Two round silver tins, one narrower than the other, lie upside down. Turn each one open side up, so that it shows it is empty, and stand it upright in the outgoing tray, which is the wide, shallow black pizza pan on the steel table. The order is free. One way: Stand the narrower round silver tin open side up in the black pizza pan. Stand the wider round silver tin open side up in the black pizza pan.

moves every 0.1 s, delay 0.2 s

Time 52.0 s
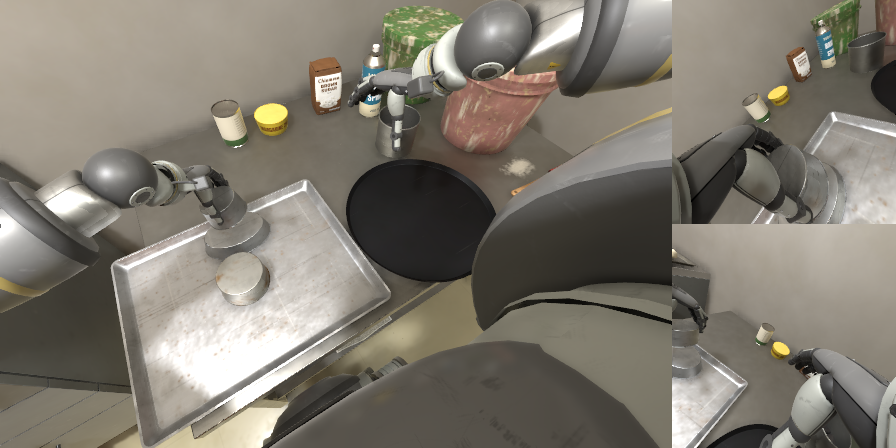C557 R514579349473596497445487583081t513480598i518599599m503601598r489601596l477594581e611519302 L445608332526597500513496401069t512501606i518420606m503419606r489423602l477422591e393564244

R465506494499496518500t500501501i500501500m500498502 L493493494499493481500
R466507492499496518500t500503502i499500500m500501500 L493494494499494481500
R468507490499496518500t500510504i500495502m500499500 L493493493499494482500
R470507489499496518500t500501501i500501500m500500501 L493493493499493482500e494501483
R471507488498496518500i500502499 L493494493499493482500
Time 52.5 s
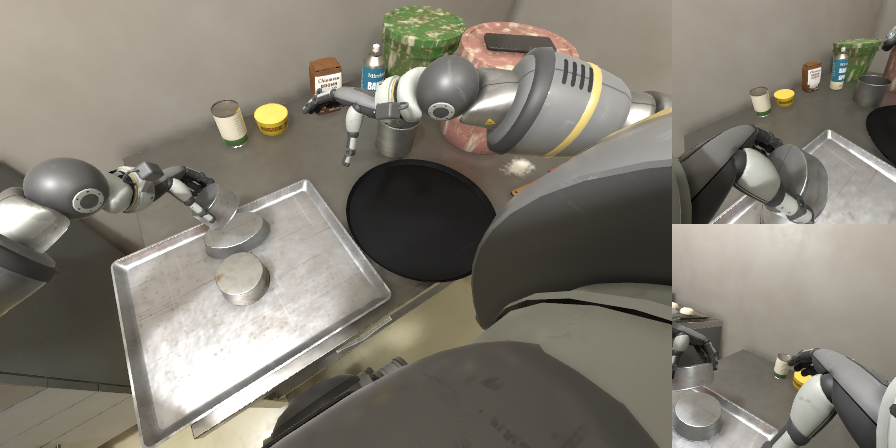C557 R493582345441580491446469579081t513482599i517596600m503599599r489599597l477594581e605559303 L442603329559580504523487404069t513502606i517420606m503419606r489423602l477422591e389566232

R472508488498496518500l499503498 L493494493499494482500
R473508487499496518500 L494494493499494482500
R475508485499496518500 L494494494499493482500
R475508484498496518500 L494494493499493482500
R474508485498496518500 L494494493499493481500
